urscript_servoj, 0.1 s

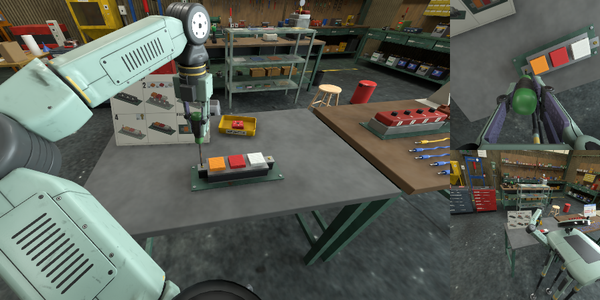R joints -58 118 70 95 60 105 -26, 680 21 219, 1 2 -100, -34 -94 -2, 28. Torso joints 617. Base. Head -7 40. Camera 240 -10 496, 76 -9 -64, -11 -99 0
servoj([-1.0047, 2.0665, 1.2291, 1.6611, 1.0484, 1.8366, -0.4618])
rq_move(194)
set_torso([0.617])
set_base([0.000, 0.000, 0.0000])
set_head([-0.1146, 0.6998])

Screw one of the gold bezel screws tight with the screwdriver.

servoj([-1.0038, 2.0769, 1.2393, 1.6514, 1.0379, 1.8364, -0.9910])
rq_move(199)
set_torso([0.616])
